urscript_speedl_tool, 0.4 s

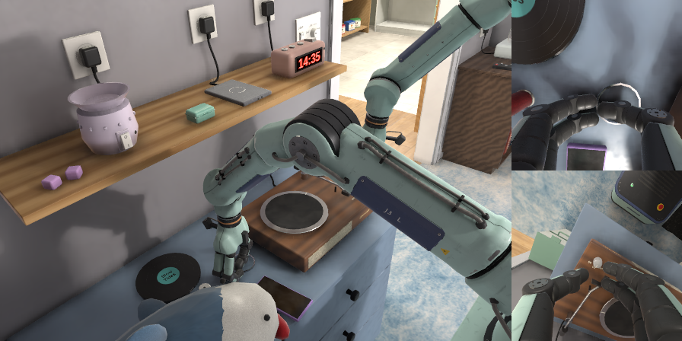R 271 664 982, -11 99 4, -30 0 -95, 22, tips 0 -25 176, 15 19 177, -15 19 177. L -106 800 762, 0 100 0, 46 0 89, 0, tips 0 12 159, 15 -9 159, -15 -8 159. Camera 802, -4 53 85, 100 7 0

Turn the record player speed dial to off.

speedl(in_tool([0.000, 0.000, 0.000, 0.00, 0.00, 0.00]), a=5) # right
rq_move(216) # right
set_thumb([0.000, -0.016, 0.007]) # right
set_index([0.000, 0.019, 0.005]) # right
set_middle([0.000, 0.019, 0.005]) # right
speedl(in_tool([0.000, 0.001, 0.000, 0.00, 0.00, 0.00]), a=5) # left
rq_move(227) # left
set_thumb([0.000, 0.025, 0.000]) # left
set_index([0.000, -0.027, 0.002]) # left
set_middle([0.000, -0.030, 0.002]) # left
